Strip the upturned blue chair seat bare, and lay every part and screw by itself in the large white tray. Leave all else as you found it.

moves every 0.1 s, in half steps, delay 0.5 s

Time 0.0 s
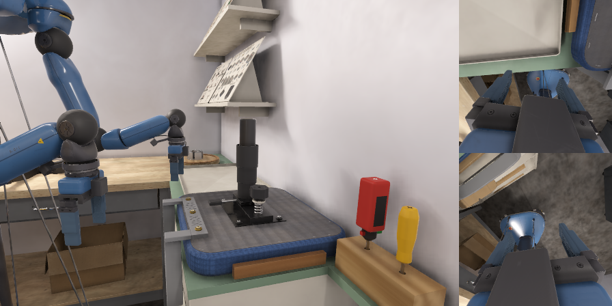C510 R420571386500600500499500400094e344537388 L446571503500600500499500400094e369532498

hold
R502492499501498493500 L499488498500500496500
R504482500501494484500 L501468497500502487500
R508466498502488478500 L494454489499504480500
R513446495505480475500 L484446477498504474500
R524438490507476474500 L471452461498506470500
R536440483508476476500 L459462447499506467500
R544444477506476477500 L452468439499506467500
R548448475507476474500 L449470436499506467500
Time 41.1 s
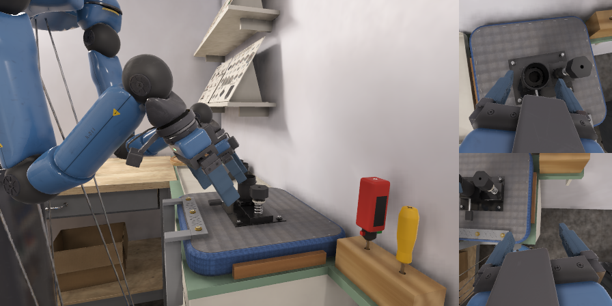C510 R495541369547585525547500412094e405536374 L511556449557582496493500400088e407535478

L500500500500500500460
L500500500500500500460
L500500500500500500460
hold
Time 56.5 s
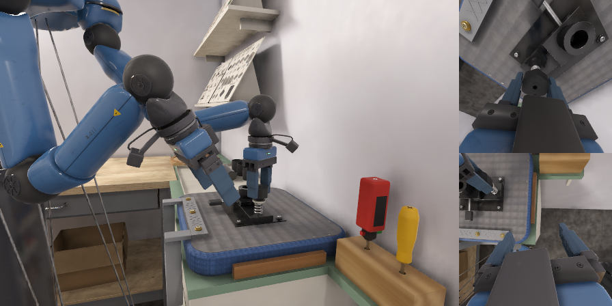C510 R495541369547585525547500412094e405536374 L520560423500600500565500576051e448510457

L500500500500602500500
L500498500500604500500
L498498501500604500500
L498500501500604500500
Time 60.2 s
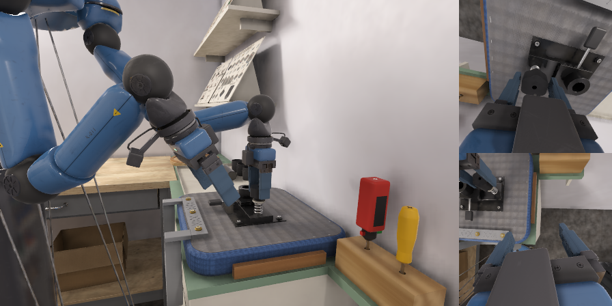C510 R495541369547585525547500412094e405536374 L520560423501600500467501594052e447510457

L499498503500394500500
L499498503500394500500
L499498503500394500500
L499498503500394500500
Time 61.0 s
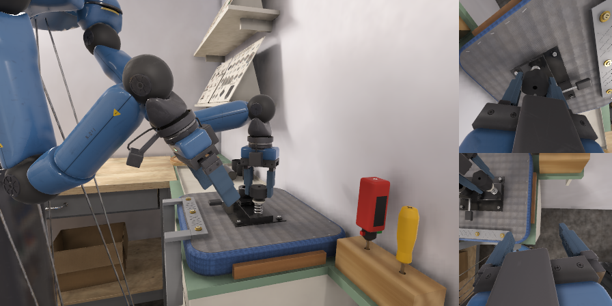C510 R495541369547585525547500412094e405536373 L520560423501600500408500538051e447510457

L496498502500394500500
L496498502499396498500
L496498502499394498500
L496498502499394498500
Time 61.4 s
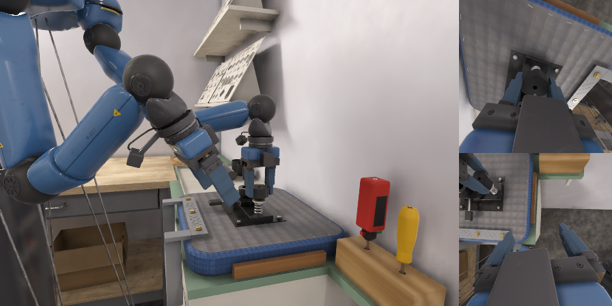C510 R495541369547585525547500412094e405536374 L520560423500600500408500460051e448510457

L496498502499394498500
L496498502499394498500
L496498502499394498500
L496498502499394498500
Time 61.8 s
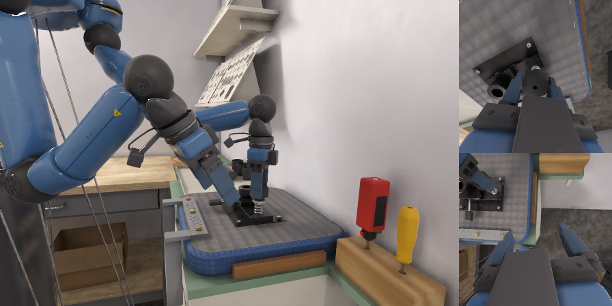C510 R495541369546585525547500412094e405536374 L520560423500600501475501403051e448510457

L498498501499394498500
L498498501499394498500
L498498501499394498500
L498498501499396498500
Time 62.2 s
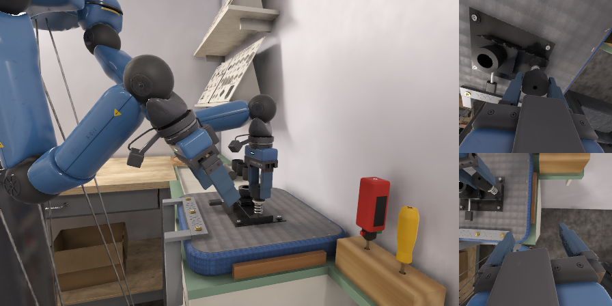C510 R495541369547585525547500412094e405536374 L520560423500600501553501415051e448510457

L498498501501396497500
L498498501501394497500
L498498501501402497500
L498498501501440497500
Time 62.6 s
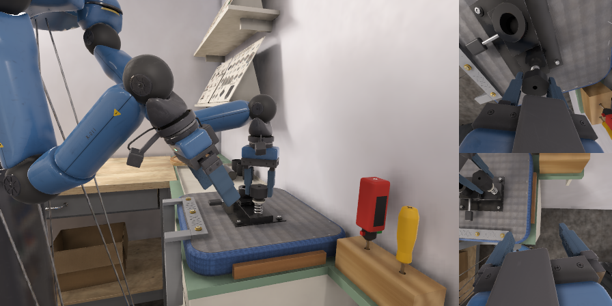C510 R495541369547585525547500412094e405536374 L520560423499600500595501470051e448510457

hold
hold
hold
L498498501502500499513
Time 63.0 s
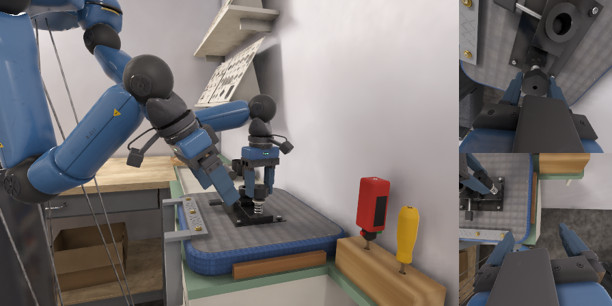C510 R495541369547585525547500412094e405536374 L520560423499600500582501557051e448510457

hold
hold
hold
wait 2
L500500500500524500500
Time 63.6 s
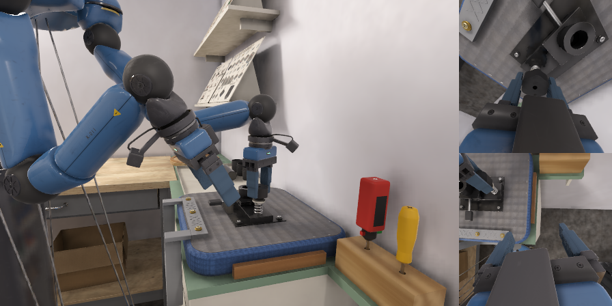C510 R495541369547585525547500412094e405536374 L520560423500600500564501577051e448510457

L500500500500568500500
L500498500500596500500
L500498500500602500500
L500498500500604500500
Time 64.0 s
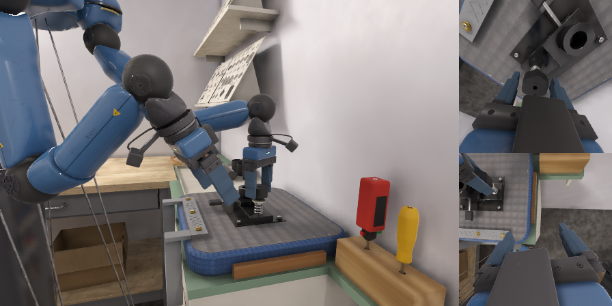C510 R495541369547585525547500412094e405536374 L519560424500600500564500577064e448510457

L500500500500604500500
L500500500500606500500
L500500500500606500500
L500500500500604500500
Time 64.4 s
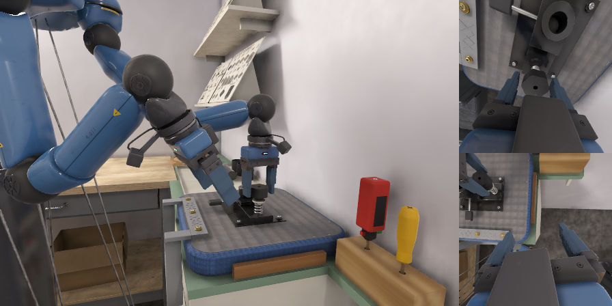C510 R495541369547585525547500412094e405536374 L519560423500600500595500532064e448510457

L498498501500604500500
L498498501500604500500
L500500500500604500500
L500500500500604500500
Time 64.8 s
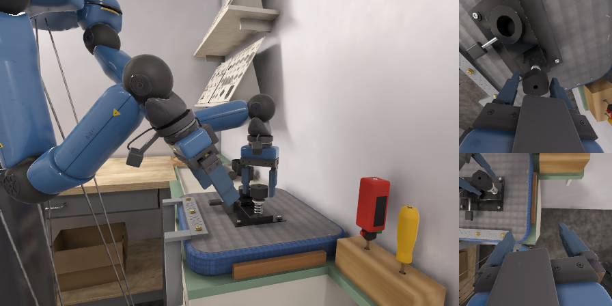C510 R495541369547585525547500412094e405536374 L520560423500600500589500454064e448510457

L500498500500604500500
L500500500502606499500
L500500500502604499500
L498500501501604502500
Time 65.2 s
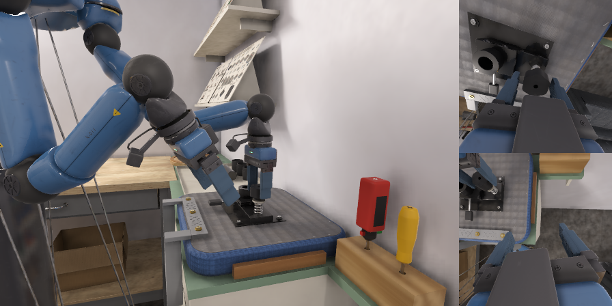C510 R495541369547585525547500412094e405536374 L519560423500600500529500404064e447510457

L500498500501604502500
L500498500500604500500
L500500500500604500500
L498500501500604500500
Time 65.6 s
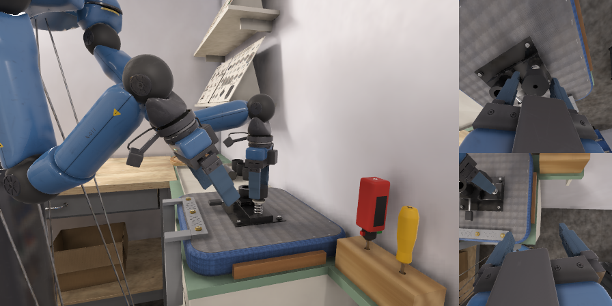C510 R495541369547585525547500412094e405536374 L520560423501600500460500409064e447510457

L500498500500604500500
L500500500500604500500
L500500500500606500500
L498500501500606500500
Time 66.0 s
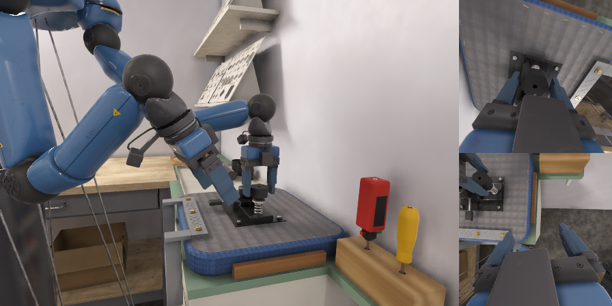C510 R495541369547585525547500412094e405536374 L520560423500600500403500475064e448510457

L498500501500604500500
L500500500500580500500
L500498500500538500500
L500498500
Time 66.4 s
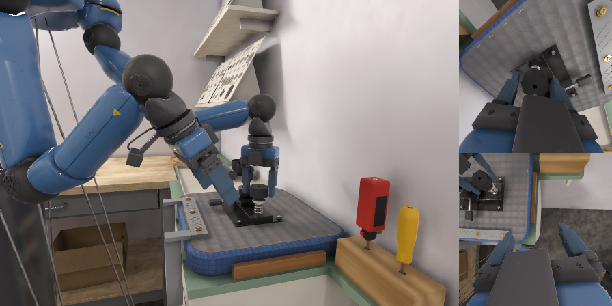C510 R495541369547585525547500412094e405536374 L520560423500600500415500553064e448510457

hold
L500500500499500498460
L500500500499500498460
L498500501500500500460
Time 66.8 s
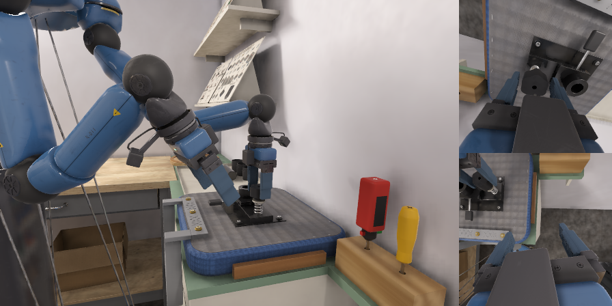C510 R495541369547585525547500412094e405536374 L520560424500600500465500594064e448510457

hold
L500498500
hold
hold
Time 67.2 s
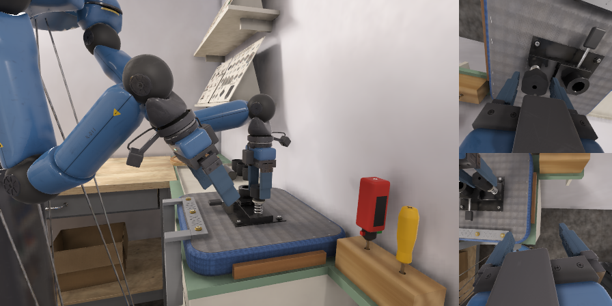C510 R495541369547585525547500412094e405536374 L520560424500600500467500594064e448510457

L500500500500500500460
L499500503500498500490
L499500503500498500490
L499500503500476500490
L498500501500434500500
